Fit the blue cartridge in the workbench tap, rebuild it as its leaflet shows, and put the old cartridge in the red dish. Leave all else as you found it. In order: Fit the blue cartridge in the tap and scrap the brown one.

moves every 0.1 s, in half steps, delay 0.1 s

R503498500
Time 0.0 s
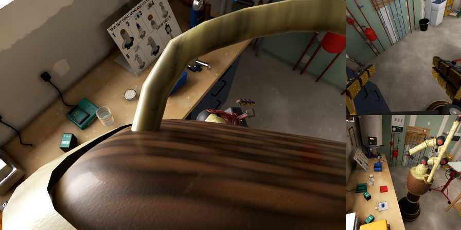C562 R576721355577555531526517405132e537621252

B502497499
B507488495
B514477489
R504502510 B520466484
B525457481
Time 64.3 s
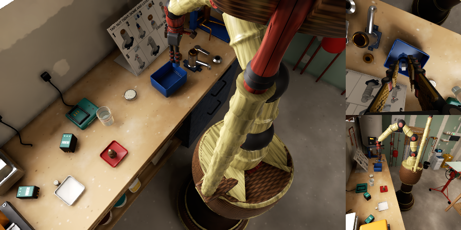C562 R500742458500600499467499405022e534607385

R578504595503536500500
R571506585503532500500
R559508571501526499500
R539514546501518499500
R522520524503510497500
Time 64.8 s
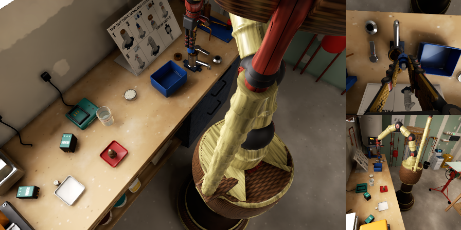C562 R518744480500600499442499418022e540614398

R509512508
hold
R500498497
hold
hold
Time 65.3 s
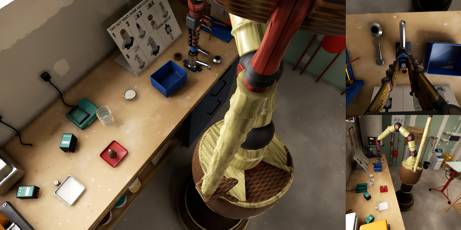C562 R520746482501600500440500420022e540615399

hold
hold
hold
R499496496
R497496494
hold
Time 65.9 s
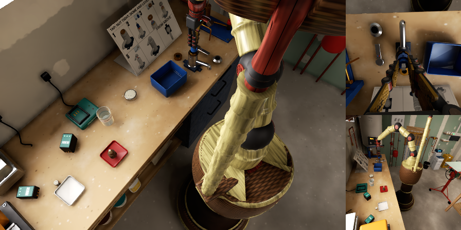C562 R519747482501600500440500420022e540615399

hold
hold
R501498499
R501502499
R501506499
R501508499
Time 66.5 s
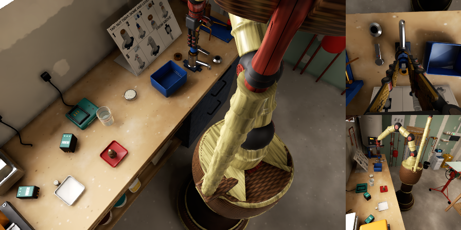C562 R519747482501600500440500420022e540616400

R500508500
R501508499
R501508499
R500508497
R500508497
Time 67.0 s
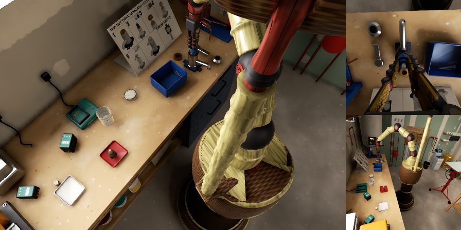C562 R519751482501600500440500420022e540618401

R500508497
R500508497
R500508497
R501508496
R501506499
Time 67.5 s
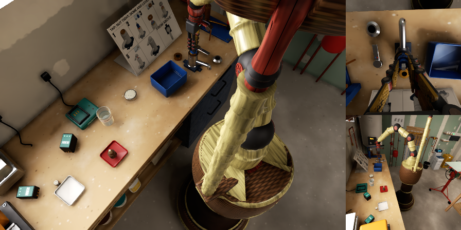C562 R519754482501600500440500420022e539619403

R501506499
R500508497
R500508497
R500508497
R500504497
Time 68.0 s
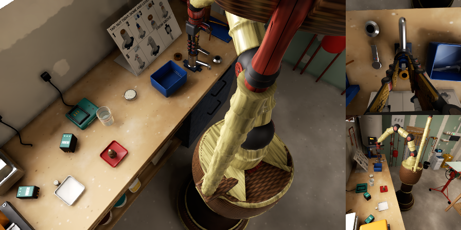C562 R519757482501600500440500420022e539621404

R500496497
hold
hold
hold
hold
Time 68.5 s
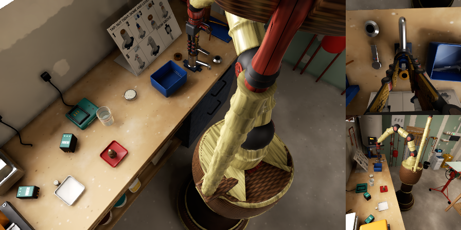C562 R519757482501600500440500420022e539621404

hold
R501496499500500500524
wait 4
R501498496
hold
hold
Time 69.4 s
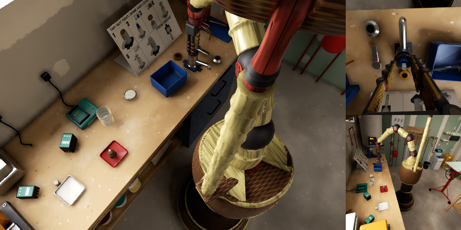C562 R519757482501600500440500420046e539621404

R500492497
R500470497
R497444500501500501525
R478436515501490501500
R454452531500476500500
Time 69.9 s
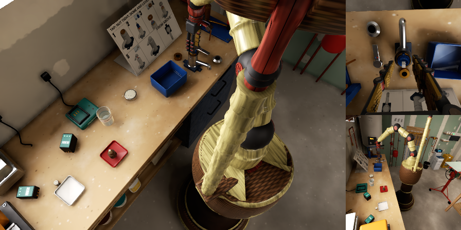C562 R519750483500600501440500420046e539617401

R433498547497466500500
R420548557499462501500
R430590549500466500500
R448610536501472501500
R472612518503482503500
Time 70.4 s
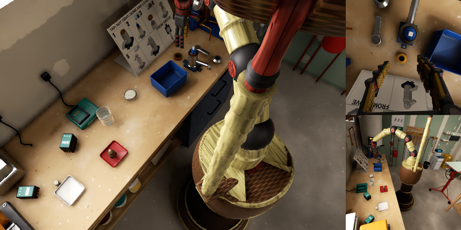C562 R502759496501600499467499406071e529634414

R486602506503490503500
R496578499
R500554497
R500528497
R500512497
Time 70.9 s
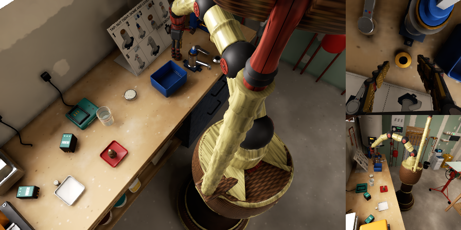C562 R498780498500600499473499404071e526647420

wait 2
R501496499
hold
R501498499
R501508499
R501520499500500500460
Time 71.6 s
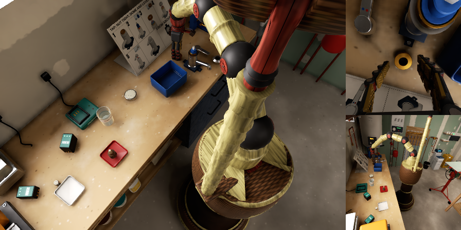C562 R498782498500600500473500404071e526647420

R501524499500500500460
R501520499501500499460
R501510499
hold
R501496496501500501460
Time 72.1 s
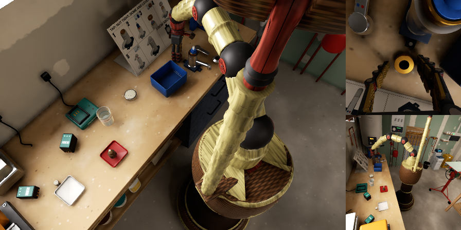C562 R498787498500600500473500404065e525651421

R501496496500500500460
R500496497500500500460
R500496500500500500490
R501496499500500500490
R501496499500500500490
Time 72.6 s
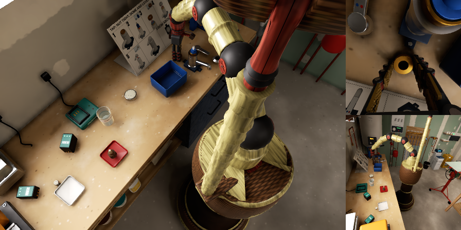C562 R498787498500600500473500404048e525651421

hold
hold
R500472497
R501444496
R504408496
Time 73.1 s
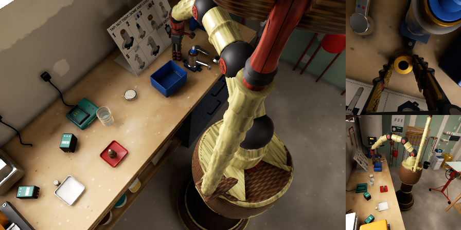C562 R498782498500600500473500404048e526647420

R508390491
R518374487499502501500
R531374477497504500500
R552382464499506499500
R567400451499508499500
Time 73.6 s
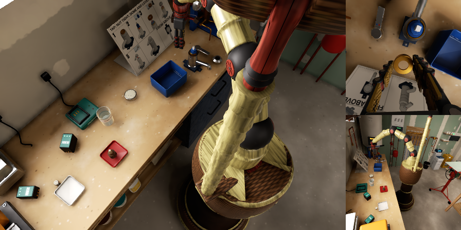C562 R505752493500600501470501404048e533625408

R577438443497510500500
R575478445497510500500
R550522462
R521544484499502499500
R504548496
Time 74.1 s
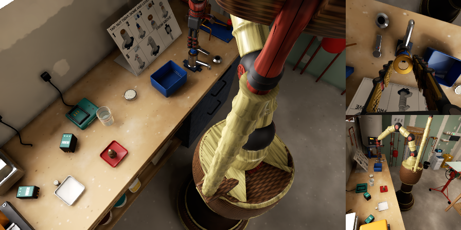C562 R520749482499600500465500407048e540617401

R499538499
R500520494
R503504494
hold
hold
